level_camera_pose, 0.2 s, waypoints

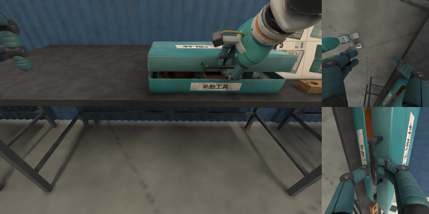R 179 137 366, -1 70 72, 1 -72 70, 4, tips 0 -11 145, 12 10 147, -12 10 147. L -213 74 172, 1 100 0, -24 0 97, 79, tips 0 49 145, 12 -48 147, -12 -47 147. Base. Head -26 37. Camera 236, 0 61 80, 100 0 0
R545534341499570572501428570004t500500500i500500500m500500500 L447519293501600500476500597079t500500500i500500500m500500500 B500500500 E500500

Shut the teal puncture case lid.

R545535341499571571501429571001t500502499 L447518293501600500476500597079
